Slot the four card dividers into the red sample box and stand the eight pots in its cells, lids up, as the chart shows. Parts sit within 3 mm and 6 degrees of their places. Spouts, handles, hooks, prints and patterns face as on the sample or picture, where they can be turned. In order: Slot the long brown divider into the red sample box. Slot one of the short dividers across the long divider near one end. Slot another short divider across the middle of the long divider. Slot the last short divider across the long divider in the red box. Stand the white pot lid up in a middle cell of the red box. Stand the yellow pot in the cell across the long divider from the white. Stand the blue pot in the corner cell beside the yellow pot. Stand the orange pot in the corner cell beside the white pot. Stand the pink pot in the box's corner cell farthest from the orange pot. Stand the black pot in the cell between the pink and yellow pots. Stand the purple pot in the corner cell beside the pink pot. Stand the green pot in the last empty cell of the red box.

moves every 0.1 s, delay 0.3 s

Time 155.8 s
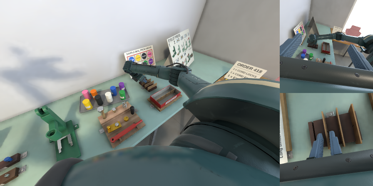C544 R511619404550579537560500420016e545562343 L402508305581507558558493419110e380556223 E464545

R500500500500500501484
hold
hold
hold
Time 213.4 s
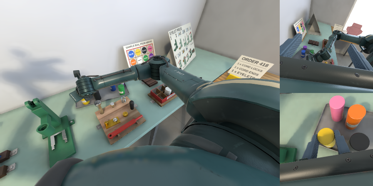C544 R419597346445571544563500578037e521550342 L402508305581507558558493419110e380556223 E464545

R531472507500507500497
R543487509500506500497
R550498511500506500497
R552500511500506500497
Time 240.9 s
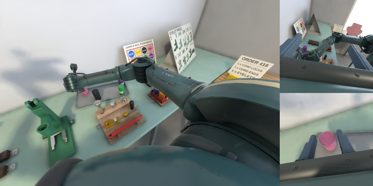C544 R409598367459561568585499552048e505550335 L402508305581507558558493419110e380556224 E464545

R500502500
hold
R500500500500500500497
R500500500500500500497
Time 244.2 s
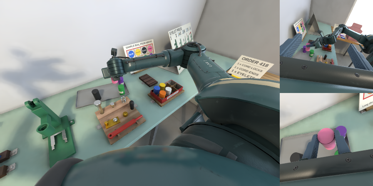C544 R464581373469561573592500539037e555541346 L402508305581507558558493419110e380556223 E464545

R554500506500504500500
R553500506500504500500
R552500507500503500497
R552500507500503499500
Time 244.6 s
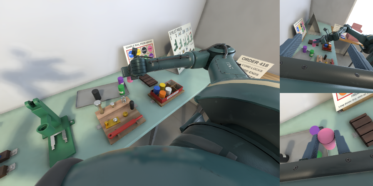C544 R488581376473561574594500534037e577540339 L402508305581507558558493419110e380556223 E464545

R552500506500503499500
R552501506500504500497
R552501506500504500500
R552500506500503500500e527499457 Le500500500
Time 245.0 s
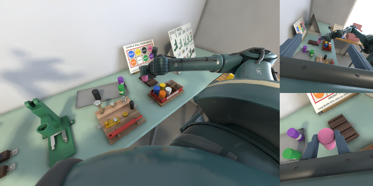C544 R511581379477561576596500529037e597539325 L402508305581507558558493419110e380556223 E464545

R553500506500503500500
R551501506500503500500
R545508505500503499497
R536513504500503500497
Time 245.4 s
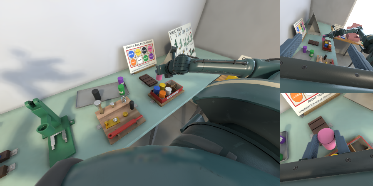C544 R535581382481562577597500524037e612537307 L402508305581507558558493419110e380556223 E464545

R522515503500502500497e504502489
R509514501
hold
R500502500500500500497
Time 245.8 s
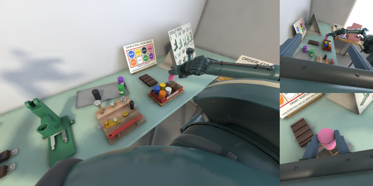C544 R554584384484561577598500520037e618536292 L402508305581507558558493419110e380556224 E464545

hold
hold
R499504501
R498509501
R498516501
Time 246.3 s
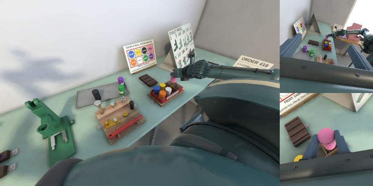C544 R557588384485561578598500520037e618537291 L402508305581507558558493419110e380557223 E464545

R499520500
R500521500
R500520500
R500515500
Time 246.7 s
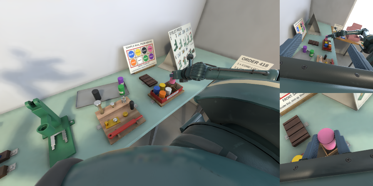C544 R556593384485561578598500520037e617537294 L402508305581507558558493419110e380556223 E464545

R500509500
R500504500
hold
hold
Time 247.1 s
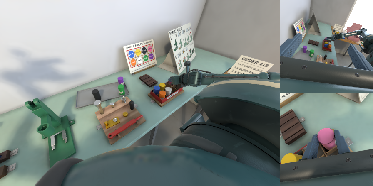C544 R556600384485561578598500519037e616538296 L402508305581507558558493419110e380556223 E464545

R500500500
R500500500500500500500
hold
hold
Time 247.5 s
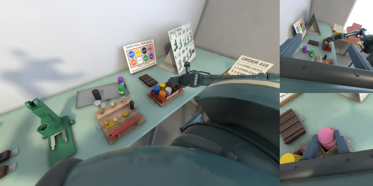C544 R556601385485561578598500519037e616538296 L402508305581507558558493419110e380557223 E464545

R500500500500500500510
R500500500500500500507
hold
hold
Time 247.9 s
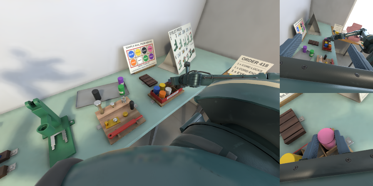C544 R556601385485561578598500520037e616538296 L402508305581507558558493419110e380557223 E464545

hold
R500496500
R500490500499500500503
R499479499
R495468498498500500500
R480472495497500499500
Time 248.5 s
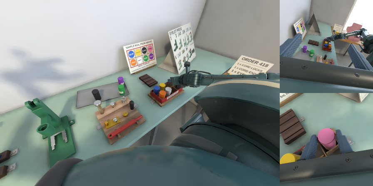C544 R556600385485561578598500520044e616538296 L402508305581507558558493419110e380556223 E464545

R462485491496500499500
R452494490496500500500
R450499489497500500500
R449501488497500499500
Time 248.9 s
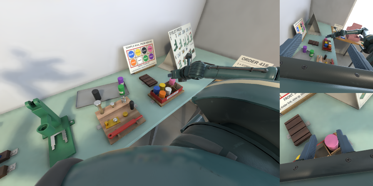C544 R552589383485563576598500520047e616536296 L402508305581507558558493419110e380557224 E464545

R449500488497500499500
R448500488497500500500
R449501489497500500500e460503542
R449501489497500500500e456502539
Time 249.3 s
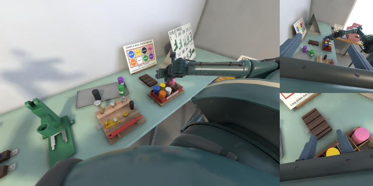C544 R531588378486568572598500520047e607538313 L402508305581507558558493419110e380556223 E464545

R450500488497499499500e454501534
R449501488496499499500e448500531
R449500488496500500500
R449500488497500500500
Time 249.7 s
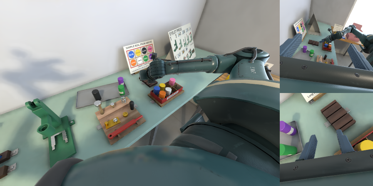C544 R508588373486571569598500519047e590540331 L402508305581507558558493419110e380557223 E464545

R449500488497500500500
R450501487496500499500
R449501487497499499500
R450501488497499500500
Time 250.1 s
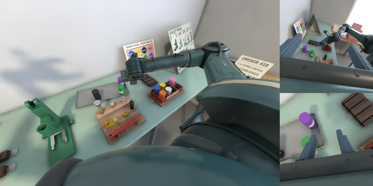C544 R485588368487575565598500520047e566539343 L402508305581507558558493419110e380556224 E464545

R450500488497500500500
R449500488497500500500
R450501488497500500500
R454505489497500500500
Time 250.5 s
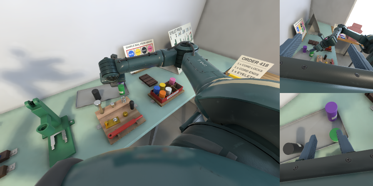C544 R460588362488579561598500520047e536541346 L402508305581507558558493419110e380556224 E464545

R461510491497499500500
R474512494
R488512497
R497508500
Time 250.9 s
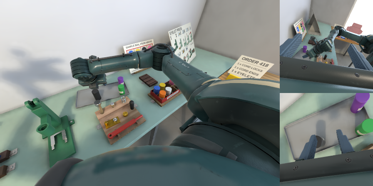C544 R441590357489581557598500519047e520542343 L402508305581507558558493419110e380556224 E464545

R500503501
hold
hold
R501504499e500499500
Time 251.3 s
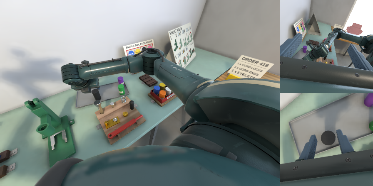C544 R434594355488582556598500520047e513544340 L402508305581507558558493419110e380556224 E464545

R501508499e500499500
R501512500e498505499
R500514500499501500500e500508499
R500512500
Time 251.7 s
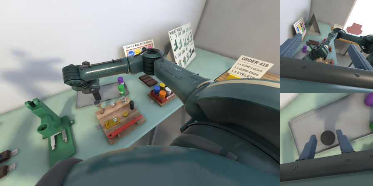C544 R434596355488582556598500520047e513545340 L402508305581507558558493419110e380557223 E464545

R500508500500500500500
R500505499
hold
hold
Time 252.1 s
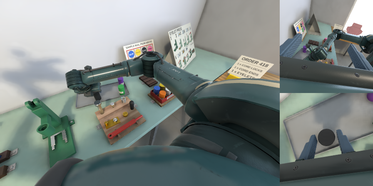C544 R434601355489582556598500519047e513547340 L402508305581507558558493419110e380557223 E464545

R500500500500500500497
R500500500500500500497
R500500500500500500497
R500500500500500500497
R500500500500500500497
R500500500500500500497
R500500500500500500497
hold
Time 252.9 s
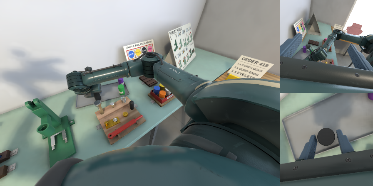C544 R434602355489582556598500520047e513548340 L402508305581507558558493419110e380557223 E464545

R500500500500500500497
hold
R500500500500500500497
hold
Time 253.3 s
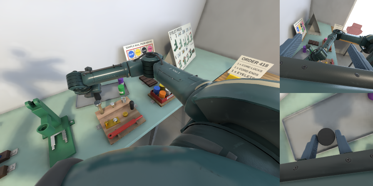C544 R434602355489582556598500520038e513548340 L402508305581507558558493419110e380557223 E464545

R500499500500500500497
R500493500500500500497
R500485500500500500497
R501473500500503500497
R504462501500505500497
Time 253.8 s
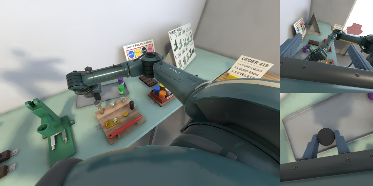C544 R434602355489582556598500520037e513548340 L402508305581507558558493419110e380557223 E464545

R514458503500507500497
R527459506500509500497
R539473508500509500497
R549487509500508499497
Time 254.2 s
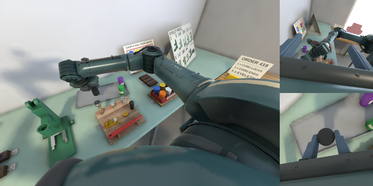C544 R437586356492582556599500513037e514540341 L402508305581507558558493419110e380557223 E464545

R552496510500508499497e542497510
R553500511500508500497e546498508
R554501511500507500497e549500505
R554501510500507499497e548502502
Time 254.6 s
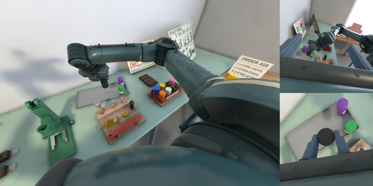C544 R457578359500582557600500500037e529537345 L402508305581507558558493419110e380557223 E464545

R554501510500507499497e546500498
R553500510500507500497
R553500510499507500500
R553500510499507499500
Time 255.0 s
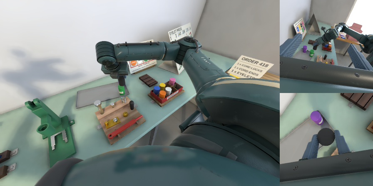C544 R478578363505582557600500491037e546537347 L402508305581507558558493419110e380557223 E464545

R553500510500507499500
R553500510501508500500
R553500510500508500500
R553500510500507500497
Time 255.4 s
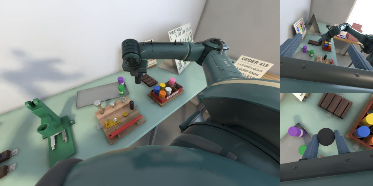C544 R501578368511582556598500481037e567537343 L402508305581507558558493419110e380556223 E464545

R554500510500507500500
R553500510500507499500
R549502510500507499500
R543505508500506500500
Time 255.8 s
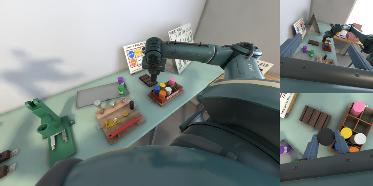C544 R528578373518582554595500468037e592538330 L402508305581507558558493419110e380557223 E464545

R529514505500504500500
R513522503500502500497
R504522501500500500497
R501517500500500500497
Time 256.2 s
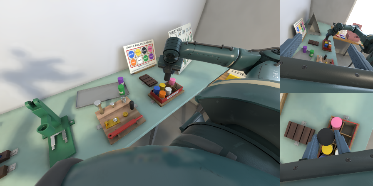C544 R546581376523582552592500460037e603538319 L402508305581507558558493419110e380557223 E464545

R499509500500500500497
R499502500500500500497
hold
hold
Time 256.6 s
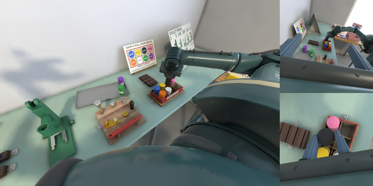C544 R547588377523582552592500460037e604538318 L402508305581507558558493419110e380557223 E464545

R500500500
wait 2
R500504500
R500509500
R500516500
R500520500500500500497
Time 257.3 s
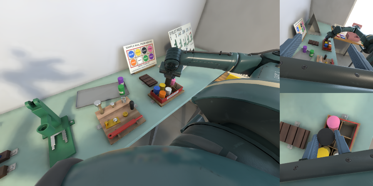C544 R547589377523582552592500460037e603538319 L402508305581507558558493419110e380557223 E464545

R500521500500500500497
R500520500500500500497
R500515500500500500497
R500509500500500500497
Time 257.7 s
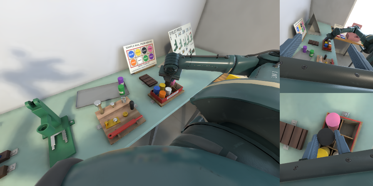C544 R547595377523582552592500460037e603539319 L402508305581507558558493419110e380557223 E464545

R499504500500500500497
hold
hold
R500501500500500500510
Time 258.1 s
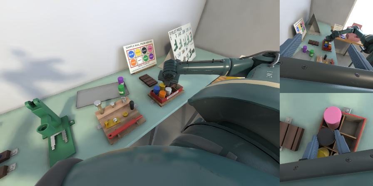C544 R547602377523582552592500460037e602539320 L402508305581507558558493419110e380557223 E464545

R500501500500500500507
R500500500
hold
R500498500
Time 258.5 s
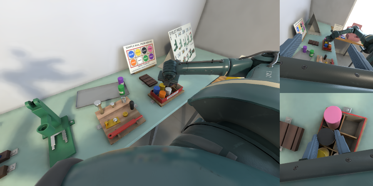C544 R547602377523582552592500460045e602539320 L402508305581507558558493419110e380557223 E464545

R500494500
R499488500500499500503
R493479501502496500500
R485473503503493500500
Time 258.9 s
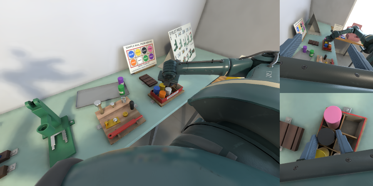C544 R547601377523582552592500460044e602539320 L402508305581507558558493419110e380557223 E464545

R470478505504491499500
R455486507505489499500
R450494507505489499500e472501527 Le500500500
R449497507505489500500
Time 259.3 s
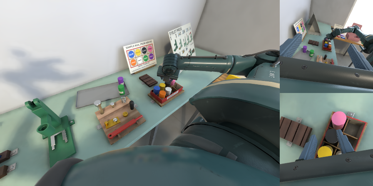C544 R542592378519580556594501467047e602539320 L402508305581507558558493419110e380557223 E464545

R449498507505490500500
R449500506504490500500
R449500506504490500500
R449499506505490499500
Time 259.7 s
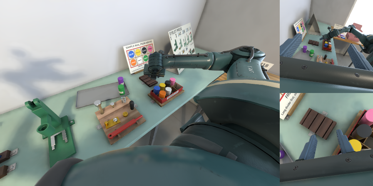C544 R520589381510576565599502483047e590540331 L402508305581507558558493419110e380557223 E464545

R449499506505490499500
R450499506505490500500
R449499506505489500500
R450500506504490500500e465501508
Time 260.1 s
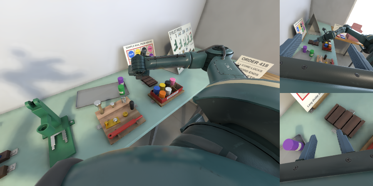C544 R497589383500571570600501499047e574542341 L402508305581507558558493419110e380557223 E464545

R456505505504491500500e466500506
R464510504504493500500e475505503
R478512503502495500500
R491511501
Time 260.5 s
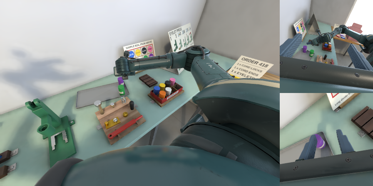C544 R473590386488565575599500515047e553543346 L402508305581507558558493419110e380557223 E464545

R498507500
hold
hold
R501500500
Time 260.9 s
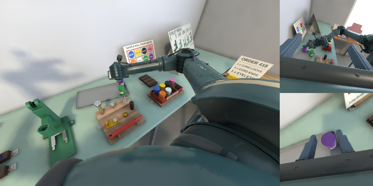C544 R467595387485564575598499520047e548547346 L402509305581507558558493419110e380557223 E464545

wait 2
R501504500
R501508501
R501512501
R500514500
R500512500
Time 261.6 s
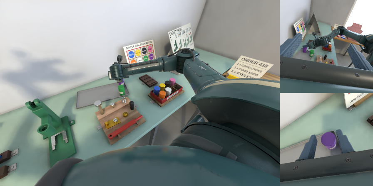C544 R467596387485564575598500520047e549547346 L402509305581507558558493419110e380557223 E464545

R500509500500499500500
R500505500
hold
R500500500
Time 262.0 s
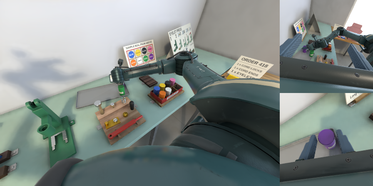C544 R467601387485564575598500520047e548549346 L402509305581507558558493419110e380557223 E464545

R500500500500500500497
hold
R500500500500500500497
hold
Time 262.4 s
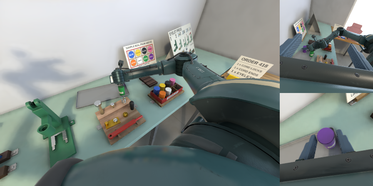C544 R467602387484564575598500520047e549550346 L402509305581507558558493419110e380557223 E464545

R500500500500500500497
hold
R500500500500500500497
hold
